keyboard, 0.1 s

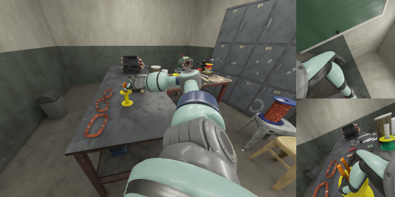R -198 352 757, -82 56 11, 12 -1 99, 23, tips 16 21 107, 17 73 107, 6 45 63, -10 43 56. L -408 207 39, 7 -17 98, 99 -10 -9, 96, tips 15 12 123, 21 -106 124, 4 -106 125, -13 -107 122. Camera 501, 1 51 86, 100 -1 0

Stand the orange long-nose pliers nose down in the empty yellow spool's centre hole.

R> thumb 1 -1 0 index 0 2 0
